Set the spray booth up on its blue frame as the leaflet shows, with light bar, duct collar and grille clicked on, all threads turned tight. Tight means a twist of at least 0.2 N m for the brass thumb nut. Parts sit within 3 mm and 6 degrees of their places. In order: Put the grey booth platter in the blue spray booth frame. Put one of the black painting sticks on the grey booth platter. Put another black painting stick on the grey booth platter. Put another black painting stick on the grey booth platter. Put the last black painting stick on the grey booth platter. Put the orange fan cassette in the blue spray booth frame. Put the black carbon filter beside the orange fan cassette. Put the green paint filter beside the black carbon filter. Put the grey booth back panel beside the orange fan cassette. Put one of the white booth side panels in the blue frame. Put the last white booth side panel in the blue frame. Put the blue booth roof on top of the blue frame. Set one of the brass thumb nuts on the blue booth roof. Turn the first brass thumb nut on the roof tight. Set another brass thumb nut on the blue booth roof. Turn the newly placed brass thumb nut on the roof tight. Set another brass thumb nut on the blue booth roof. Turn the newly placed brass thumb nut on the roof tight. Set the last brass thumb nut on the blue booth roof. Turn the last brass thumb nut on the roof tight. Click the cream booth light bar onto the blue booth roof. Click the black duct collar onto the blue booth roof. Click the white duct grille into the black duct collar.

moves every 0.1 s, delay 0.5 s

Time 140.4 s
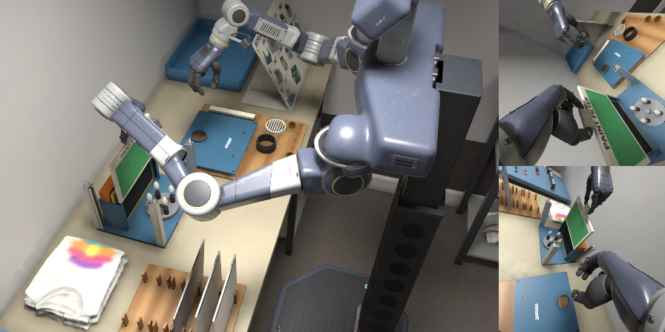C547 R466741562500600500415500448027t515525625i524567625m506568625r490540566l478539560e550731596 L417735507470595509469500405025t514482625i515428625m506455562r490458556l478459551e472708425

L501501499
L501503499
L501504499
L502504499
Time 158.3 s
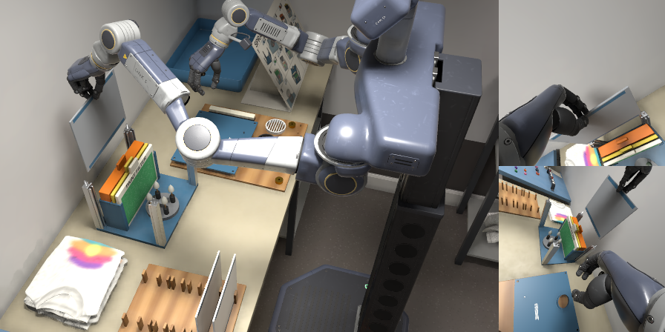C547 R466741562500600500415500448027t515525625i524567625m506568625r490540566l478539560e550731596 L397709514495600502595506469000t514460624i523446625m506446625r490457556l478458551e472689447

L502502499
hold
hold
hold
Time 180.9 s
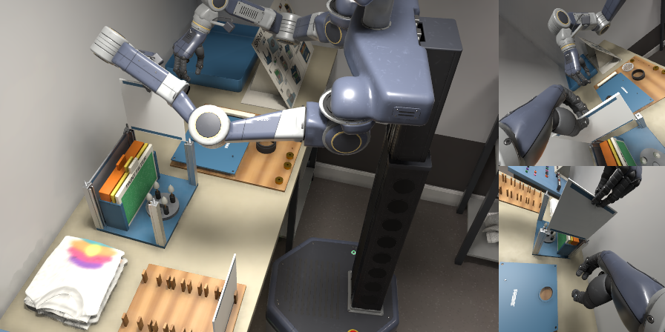C547 R454741579500600500423500436027t515525625i524567625m506568625r490540566l478539560e531731625 L430718535501600505469505405000t515461624i524447625m507447625r490457556l478458551e476697468

hold
L502499498
hold
hold
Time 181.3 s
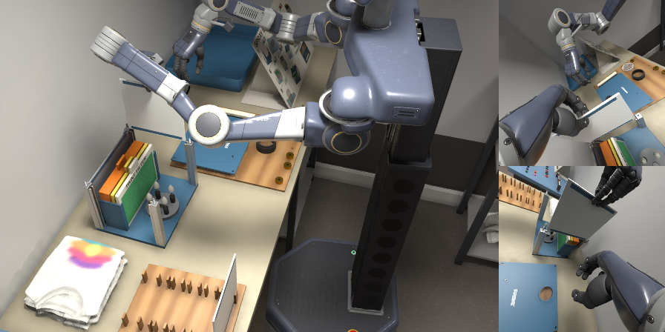C547 R454741579500600500423500436027t515525625i524567625m506568625r490540566l478539560e531731625 L430718535501600505469505405000t515461624i524447625m507447625r490457556l478458551e476697468

hold
hold
L502499498501500499500
L503499498502500499500
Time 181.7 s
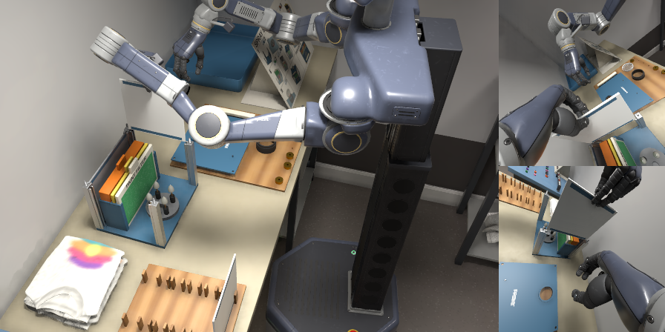C547 R454741579500600500423500436027t515525625i524567625m506568625r490540566l478539560e531731625 L431718534501600505469505405000t515461624i524447625m507447625r490457556l478458551e476697468

L502499498
hold
hold
hold
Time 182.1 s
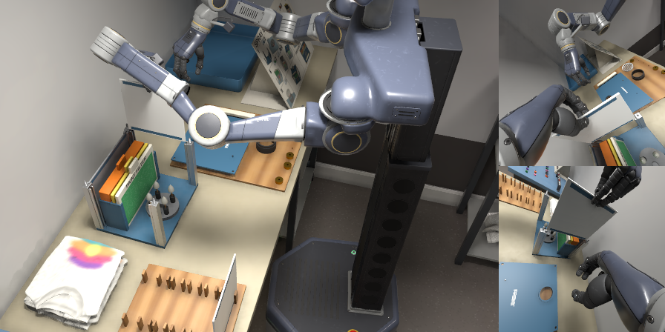C547 R454741579500600500423500436027t515525625i524567625m506568625r490540566l478539560e531731625 L431718534501600505469505405000t515461624i524447625m507447625r490457556l478458551e476697468

hold
hold
hold
L502499499501500500500
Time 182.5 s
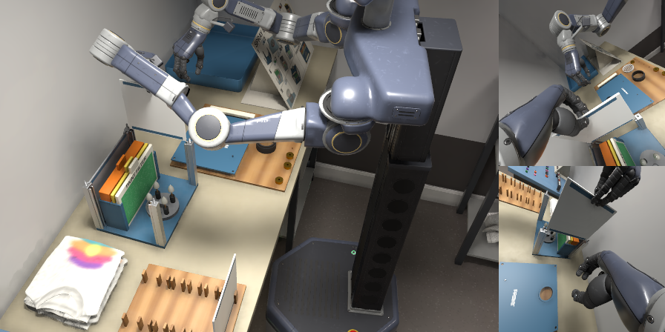C547 R454741579500600500423500436027t515525625i524567625m506568625r490540566l478539560e531731625 L431718534502600507469507405000t515461624i524447625m507447625r490457556l478458551e476698467

L503500499
L503502499501501500500
L502503499
L501504499
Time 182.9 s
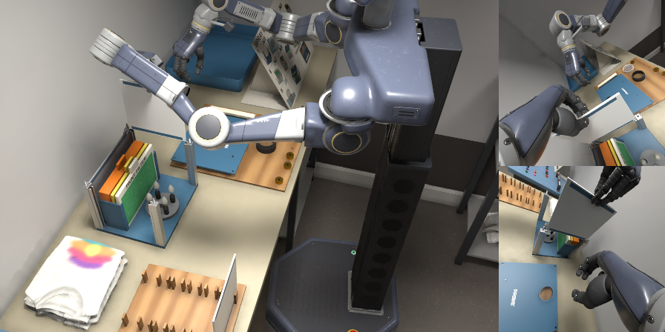C547 R454741579500600500423500436027t515525625i524567625m506568625r490540566l478539560e531731625 L431718534502600507469507405000t515461624i524447625m507447625r490457556l478458551e476698467

L502504499
L502504499
L502504499
L502504499
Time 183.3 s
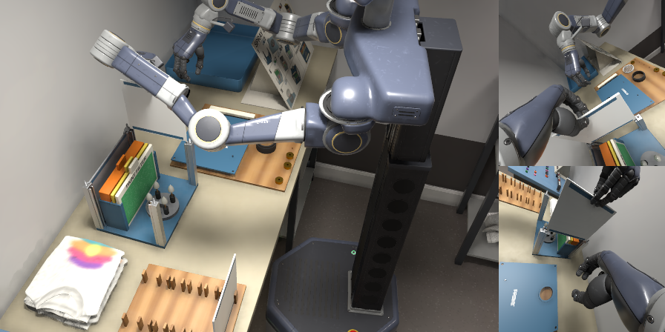C547 R454741579500600500423500436027t515525625i524567625m506568625r490540566l478539560e531731625 L431719534503600508468508406000t515461624i524447625m507447625r490457556l478458551e476699467

L501504498
L501504498
L501504499
L502503499
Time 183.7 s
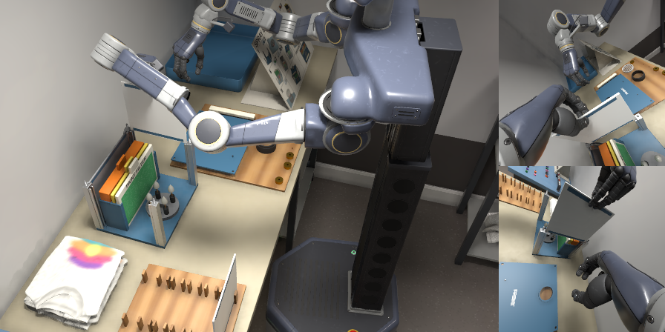C547 R454741579500600500423500436027t515525625i524567625m506568625r490540566l478539560e531731625 L431721534503600508468508406000t515461624i524447625m507447625r490457556l478458551e477700466

hold
hold
hold
hold
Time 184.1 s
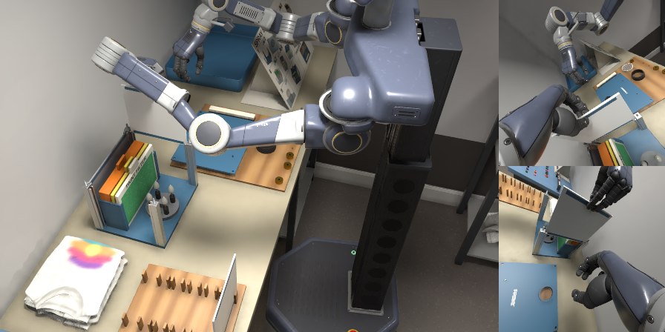C547 R454741579500600500423500436027t515525625i524567625m506568625r490540566l478539560e531731625 L431724534503600508468508406000t515461624i524447625m507447625r490457556l478458551e477702466

hold
L501506499
L501514499
L502523499
L502528499e502514496
L501530499
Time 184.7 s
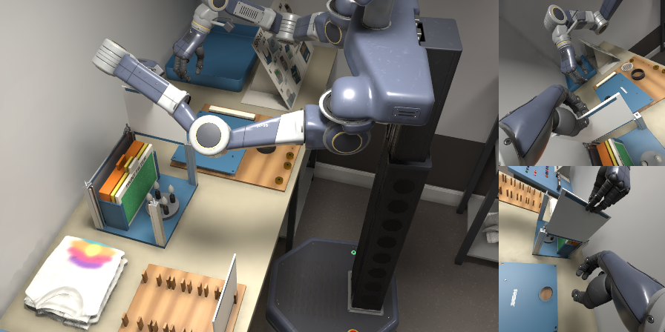C547 R454741579500600500423500436027t515525625i524567625m506568625r490540566l478539560e531731625 L431724534503600508468508406000t515461624i524447625m507447625r490457556l478458551e477702466

L501530499
L502530499
L502530499
L502530499
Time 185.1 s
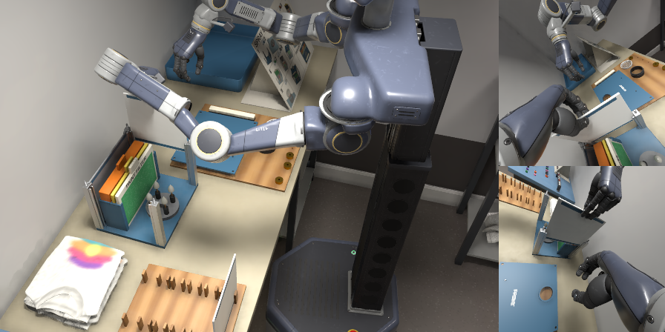C547 R454741579500600500423500436027t515525625i524567625m506568625r490540566l478539560e531731625 L431734534503600508468508406000t515461624i524447625m507447625r490457556l478458551e477708464

L501530499
L501528499
L502524499
L502517499
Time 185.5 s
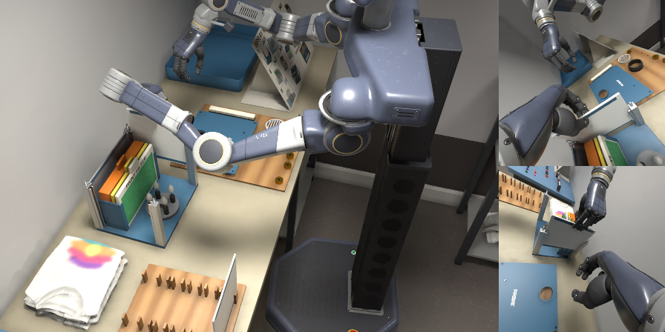C547 R454741579500600500423500436027t515525625i524567625m506568625r490540566l478539560e531731625 L431748534503600508468508406000t515461624i524447625m507447625r490457556l478458551e479715464

L502511499e500501501
L502506499
L502503499
hold
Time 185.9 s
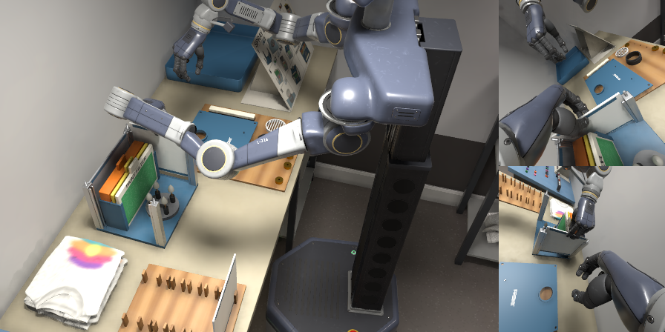C547 R454741579500600500423500436027t515525625i524567625m506568625r490540566l478539560e531731625 L431761534503600508468508406000t514461624i524447625m507447625r490457556l478458551e481721465

hold
hold
L502500499t501494498i500503499m499503499
Lt500499500i500501500m500501500
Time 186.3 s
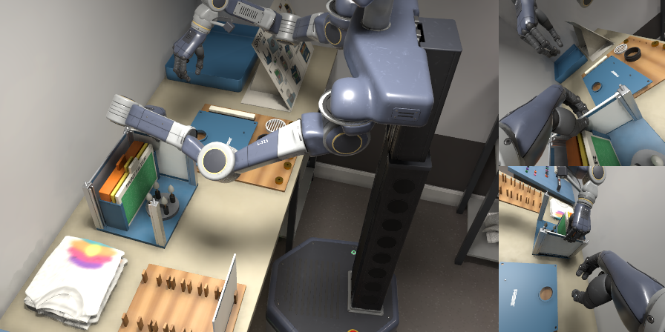C547 R454741579500600500423500436027t515525625i524567625m506568625r490540566l478539560e531731625 L431765534503600508468508406000t514461624i524447625m507447625r490457556l478458551e481722464

Lt500502500i500498500m500498500
Lt500503500i500497500m500497500
L501500499t500503500i500496500m500496500
Lt500507500i500492500m500492500r500501502l500501501
Lt501505500r500503503l500502504
Lr500502506l500501503
Lr500501504l501501505
hold
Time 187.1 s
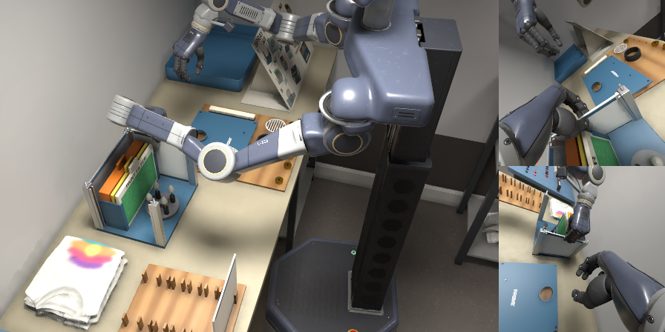C547 R454741579500600500423500436027t515525625i524567625m506568625r490540566l478539560e531731625 L431765534503600508468508406005t514464624i524444625m506444625r490457556l478458551e481722464

Lr500500502l501501504
Lr500500502l500500502
Lr500500502l500500502
Lr500500502
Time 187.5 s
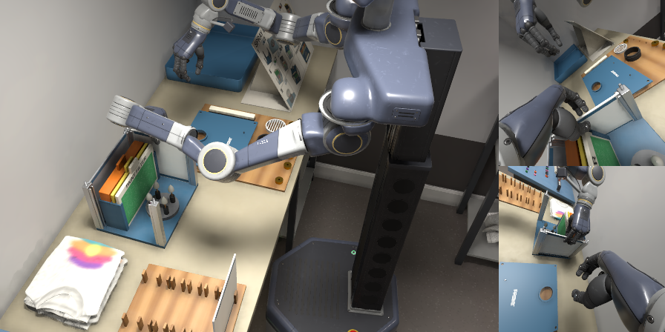C547 R454741579500600500423500436027t515525625i524567625m506568625r490540566l478539560e531731625 L431765534503600508468508406017t515469624i524437625m506437625r490460560l478460554e481722464

Lr500500502
L502495499r500500502
L502487499
L501478498t500501500i500499500m500499500
L502471498
L506474494500497500500
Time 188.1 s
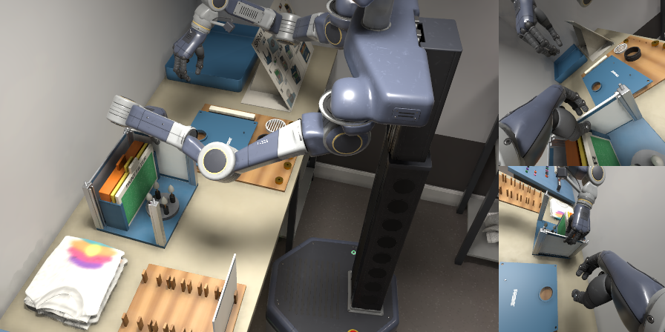C547 R454741579500600500423500436027t515525625i524567625m506568625r490540566l478539560e531731625 L431765534503600508468508406017t515469624i524437625m506437625r490460565l479461559e481722464

L512483486500494500500
L520491476500491499500
L527495467500487499500e520524454
L533498461500484500500e527527450
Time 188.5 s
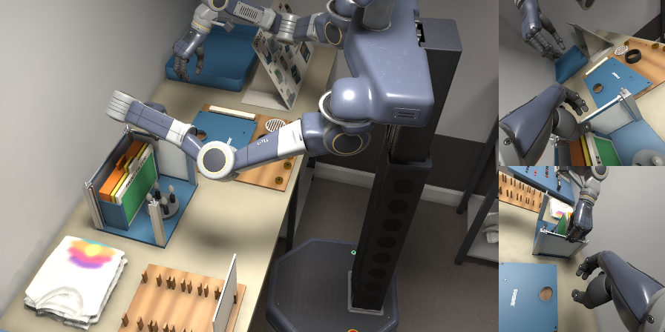C547 R454741579500600500423500436027t515525625i524567625m506568625r490540566l478539560e531731625 L431758534502600508468508406018t515470624i524437625m506436625r490460566l479461560e480719464

L536498459500483500500e533528454
L536497459500482499500
L535497459500482499500
L533498458499483499500
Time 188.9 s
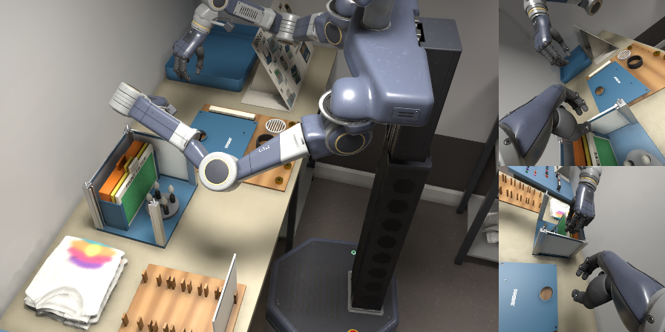C547 R454741579500600500423500436027t515525625i524567625m506568625r490540566l478539560e531731625 L437751527502600508479508403019t515470624i524436625m506436625r490460566l479461560e485726448

L531498456499483499500
L529498454499482499500e544517480
L527498453499482499500e544515484
L525498452499483499500e543514489
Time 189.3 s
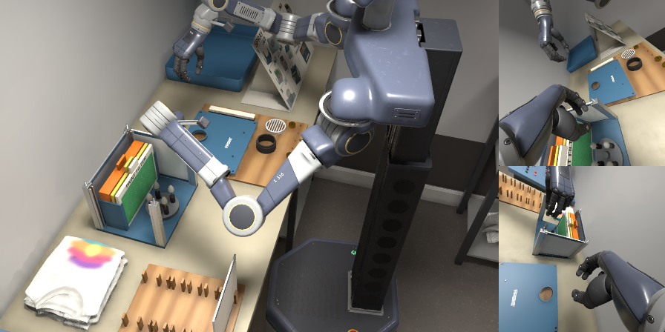C547 R454741579500600500423500436027t515525625i524567625m506568625r490540566l478539560e531731625 L452750508499600508506508401019t515470624i524436625m506436625r490460566l479461560e502739430

L523498451499483499500e542513494
L520498450499482499500e539511497
L518498449499482499500e536509499
L516498448499483499500
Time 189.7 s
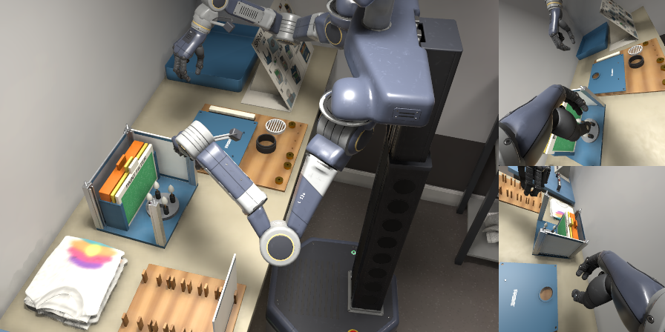C547 R454741579500600500423500436027t515525625i524567625m506568625r490540566l478539560e531731625 L465750489497600508533508406019t515470624i524436625m506436625r490460566l479461560e522748421

L514498447499483499500
L511498446499482499500
L509499446499482499500
L507499446499483499500e516496495
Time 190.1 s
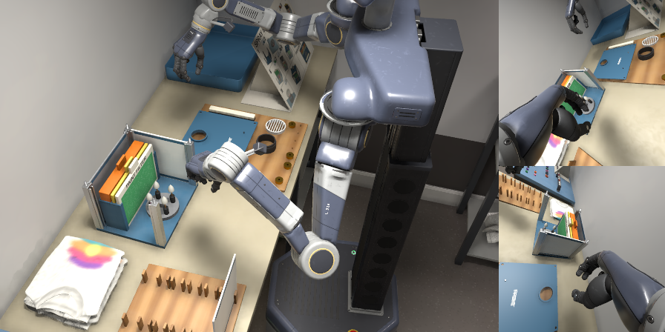C547 R454741579500600500423500436027t515525625i524567625m506568625r490540566l478539560e531731625 L474749467496600506558508419019t515470624i524436625m506436625r490460566l479461560e541754419

L506498447499483499500e514493492
L506497448499483499500
L506497450499483500500
L505500457499486500500
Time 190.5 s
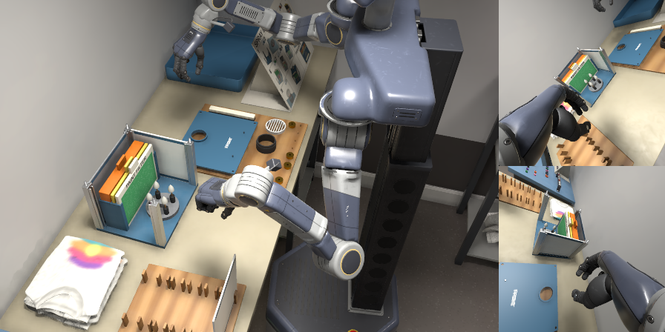C547 R454741579500600500423500436027t515525625i524567625m506568625r490540566l478539560e531731625 L479748444495600505578507438019t515470624i524436625m506436625r490460566l479461560e552755421

L504504468499489500500e499502502
L502510480499493500500e493509511
L501519492500497500500e492515519
L501521499e494515521
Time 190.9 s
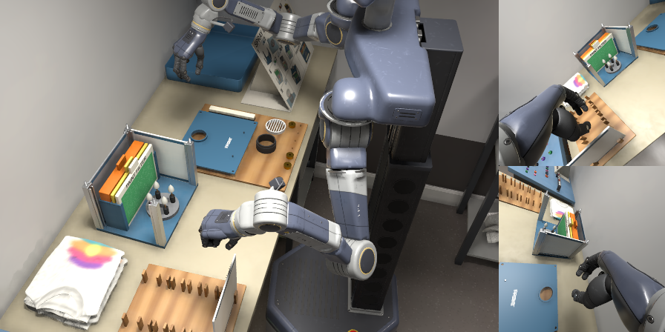C547 R454741579500600500423500436027t515525625i524567625m506568625r490540566l478539560e531731625 L481747420495600503592506460019t515470624i524436625m506436625r490460566l479461560e557753418

L501517501e495511517
L501511500499500500500e496507512
L501506500e496505508
L501502500e496503504
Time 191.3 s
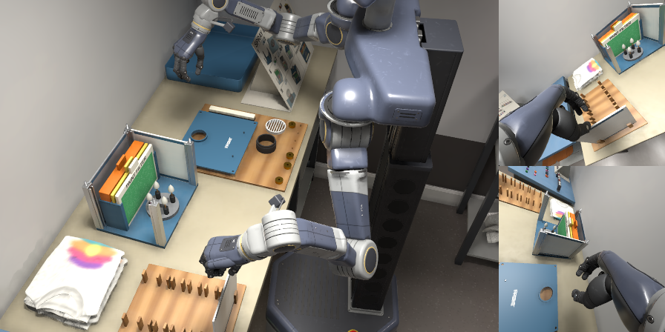C547 R454741579500600500423500436027t515525625i524567625m506568625r490540566l478539560e531731625 L482750407495600502596506474019t515470624i524436625m506436625r490460566l479461560e556757422

L501501501
hold
hold
hold
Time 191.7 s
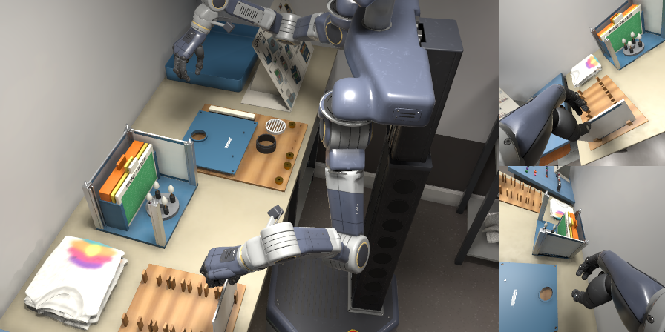C547 R454741579500600500423500436027t515525625i524567625m506568625r490540566l478539560e531731625 L482757407495600502597505474019t515470624i524436625m506436625r490460566l479461560e554760428

hold
hold
hold
L501499501
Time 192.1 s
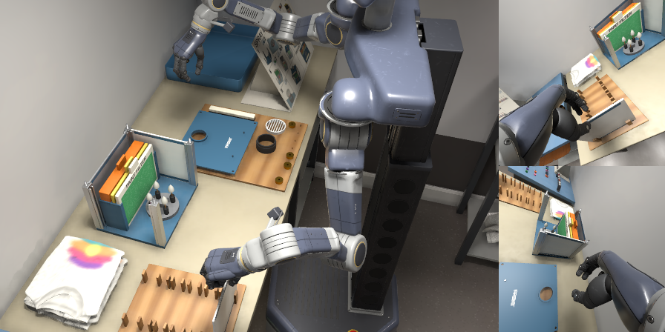C547 R454741579500600500423500436027t515525625i524567625m506568625r490540566l478539560e531731625 L482758407495600502597505474019t515470624i524436625m506436625r490460566l479461560e553761429

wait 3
L501505501
L501510501
L501511500
L501511500
L501509500e496505511
L501507500e494504510
L501505500
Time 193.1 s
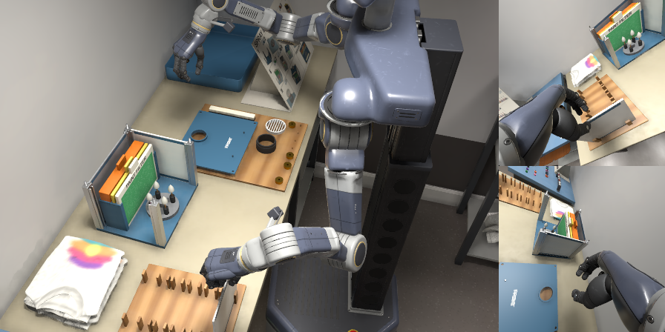C547 R454741579500600500423500436027t515525625i524567625m506568625r490540566l478539560e531731625 L482760408495600502596505474019t515470624i524436625m506436625r490460566l479461560e554762431

L501503500
hold
hold
hold
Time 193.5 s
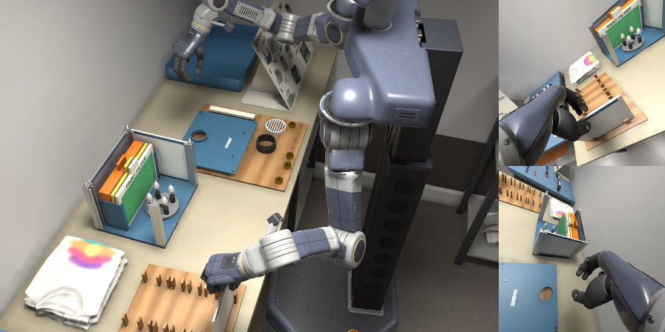C547 R454741579500600500423500436027t515525625i524567625m506568625r490540566l478539560e531731625 L482764408495600502596505474019t515470624i524436625m506436625r490460566l479461560e553764435

Lt500495500i500505500m500505500
hold
Li500506500m500505500
Lt500496500i500506500m500505500
Lt500496500i500506500m500505500
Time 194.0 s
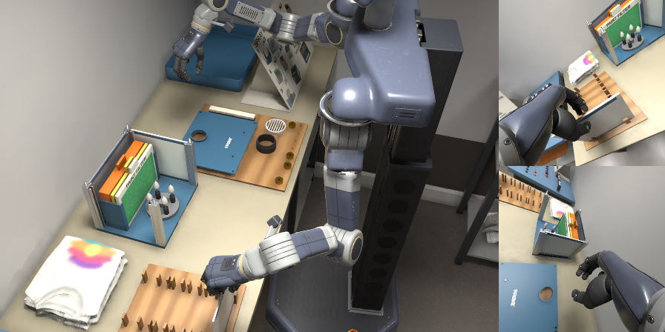C547 R454741579500600500423500436027t515525625i524567625m506568625r490540566l478539560e531731625 L482765408495600502596505474019t515470624i524436625m506436625r490460566l479461560e553764436

Lt500496500i500506500m500506500
Lt500496500i500505500m500506500
Lt500498499i499502499m500501499
Lt501492497i498504498m500502498r500500498l500500499
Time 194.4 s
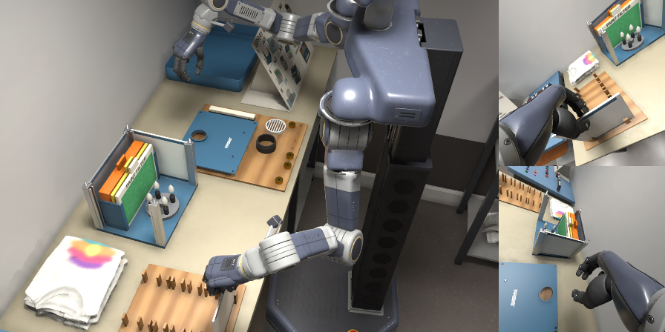C547 R454741579500600500423500436027t515525625i524567625m506568625r490540566l478539560e531731625 L482765408495600502596505474008t515465624i524443626m506442626r490460566l479461560e553764436

Lt501486495i498506497m499504497r500500497l501500497
Lt502484494i499505497m499505497r500500497
Lt502483494i499506497m499506497r500500497l501499497
Lr500500497
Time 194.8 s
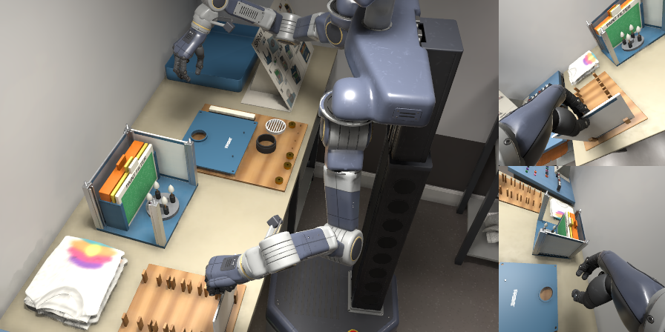C547 R454741579500600500423500436027t515525625i524567625m506568625r490540566l478539560e531731625 L482765408495600502596505474001t515463625i524447626m507447626r490460566l479461560e553764436

Lt502484495m500505498r500500497l500500498
Lr500500497l500500498
L501496500
L501489500r500499497l500499498
L501480500500500500500
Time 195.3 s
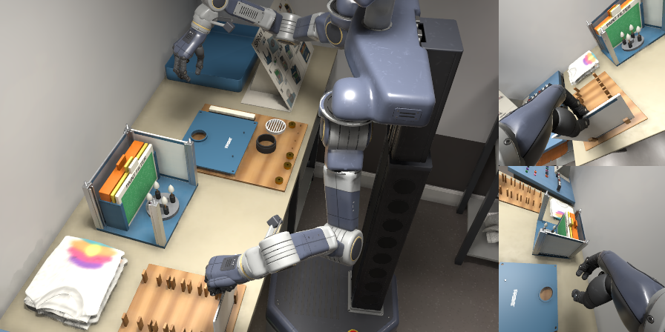C547 R454741579500600500423500436027t515525625i524567625m506568625r490540566l478539560e531731625 L482765408495600502597505474000t515463624i523449626m506448624r490460562l479460556e553764436

L501472500
L501467501r499499499l500499498
L501466501
L501466500
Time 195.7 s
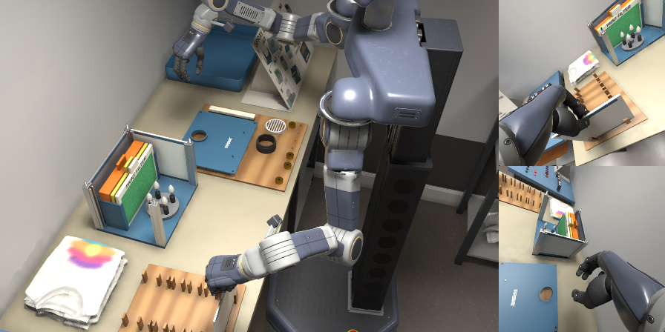C547 R454741579500600500423500436027t515525625i524567625m506568625r490540566l478539560e531731625 L482764408495600502597505474000t515463625i524449626m506448625r490460559l479460554e552763434

L501466500i499504498r500499499
L501467500
L501467500e494478475
L501466500e501473472
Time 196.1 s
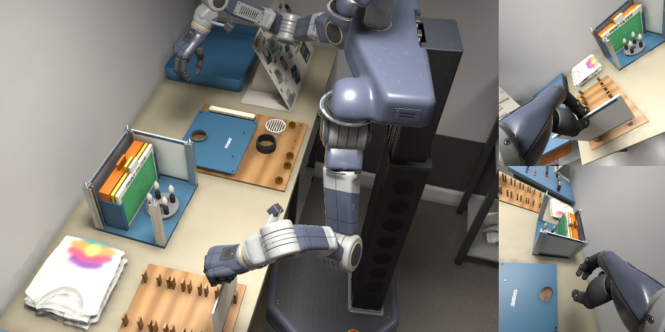C547 R454741579500600500423500436027t515525625i524567625m506568625r490540566l478539560e531731625 L482752408495600502597505475000t514463625i523450625m506448625r490458557l478459552e549758425

L502466500e507470471
L502466501e506469474
L501466501e505468476
L501468500e503469480
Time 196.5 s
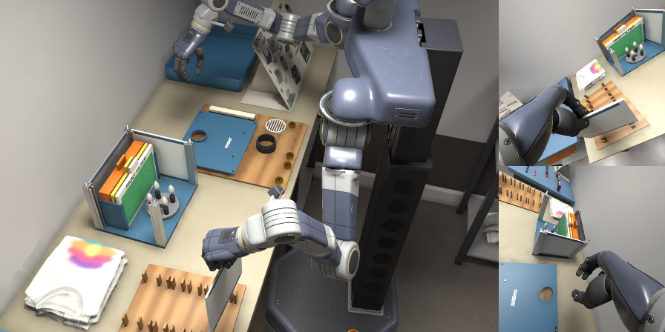C547 R454741579500600500423500436027t515525625i524567625m506568625r490540566l478539560e531731625 L482737408495600502597505474000t514463625i523450625m506448625r490458556l478458551e546750414

L501472500e498474485
L501477501e497479489
L501484501e499486493
L502490500e503489495
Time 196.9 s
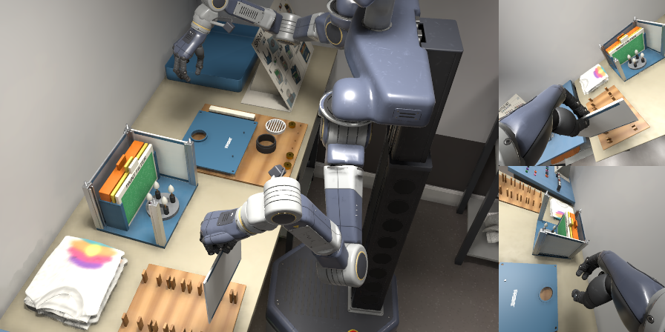C547 R454741579500600500423500436027t515525625i524567625m506568625r490540566l478539560e531731625 L482722408495600501597505474000t514463625i523450625m506448625r490458556l478458551e548736402

L502493500e506491496
Le504493497
L501498501
hold
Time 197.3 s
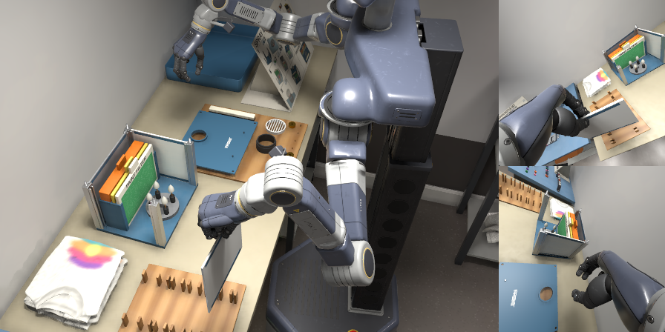C547 R454741579500600500423500436027t515525625i524567625m506568625r490540566l478539560e531731625 L482711408495600502597505474000t514463625i523450625m506448625r490458556l478458551e548726397

hold
hold
B499501497
B498503489
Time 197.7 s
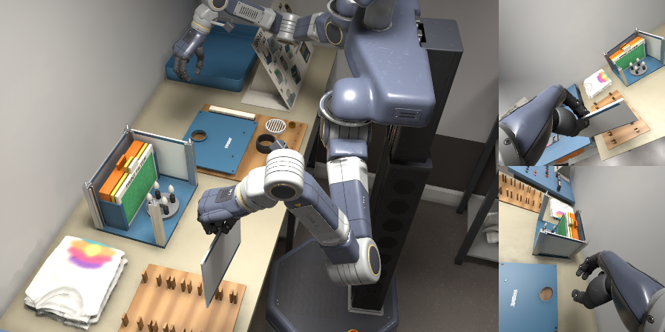C547 R454741579500600500423500436027t515525625i524567625m506568625r490540566l478539560e531731625 L482709407495600502597505474000t514463625i523450625m506448625r490458556l478458551e550724396

B496507478
B493510467
B491514457
B489517448
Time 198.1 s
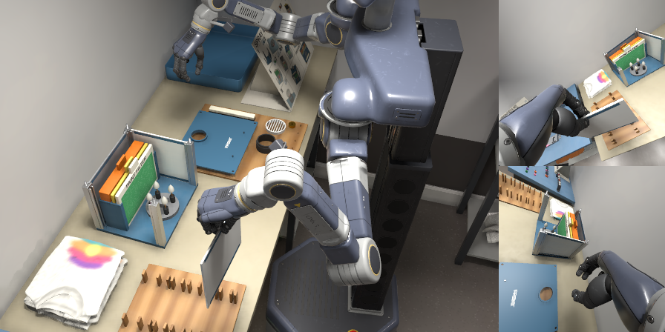C547 R454741579500600500423500436027t515525625i524567625m506568625r490540566l478539560e531731625 L482709408495600502597505474000t514463625i523450625m506448625r490458556l478458551e550724396

Lt504483494i499503498m499507497r500499500 B488519440
B487521433
B486523428
B485524425
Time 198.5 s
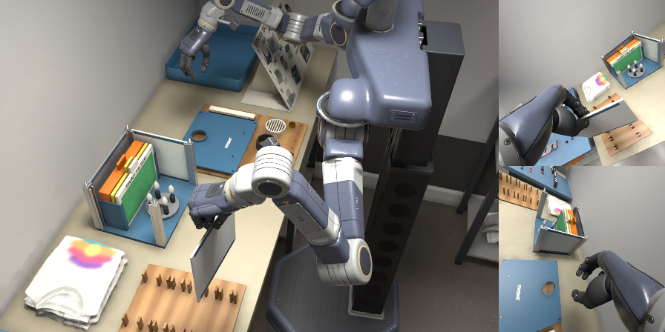C547 R461741585500600500418500442027t515525625i524567625m506568625r490540566l478539560e544731624 L475709412495600502594505467000t514463625i523450625m506448625r490458556l478458551e540724394

B485525424
B486525424
B486524426
B486522429
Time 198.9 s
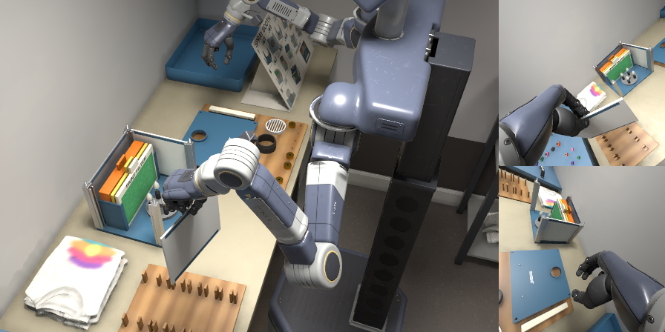C547 R481741597500600500409500459027t515525625i524567625m506568625r490540566l478539560e571731619 L462709424496600503586505449000t514463625i523450625m506448625r490457556l478458551e521724394

B487520435
B489518442
B490516451
B492513460
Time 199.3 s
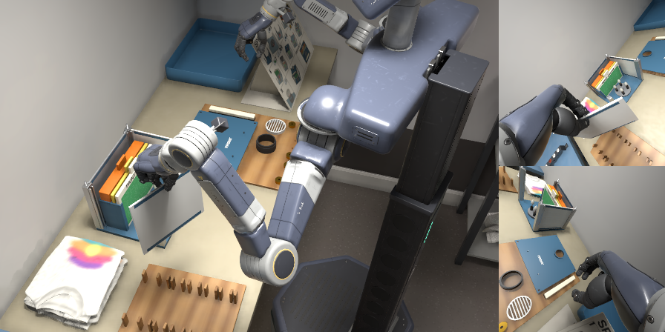C547 R507741605500600500402500481027t515525625i524567625m506568625r490540566l478539560e600731606 L448709442497600504572505431000t514463625i523450625m505448625r490457556l478458551e499724399

B494509470
B496506482
B498502493
hold
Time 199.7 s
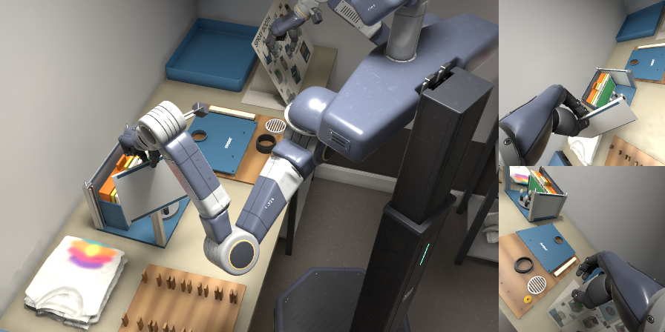C547 R529741608500600500400500501027t515525625i524567625m506568625r490540566l478539560e620731591 L440709459497600505557505418000t514463625i523450625m505448625r490457556l478458551e483724407

hold
hold
hold
hold
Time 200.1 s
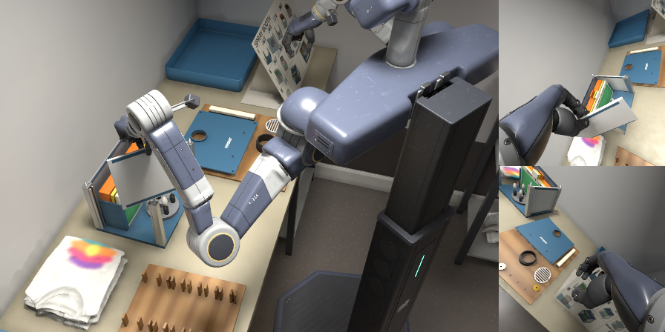C547 R538741607500600500400500508027t515525625i524567625m506568625r490540566l478539560e626731586 L438709466498600505550505414000t514463625i523450625m505448625r490457556l478458551e478724410

R495499496500499500500 L499499500500502500500
R487500493500498500500 L496499502500505500500
R477500489500497500500 L491499504500509500500
R470500485500497500500 L488498505500512500500
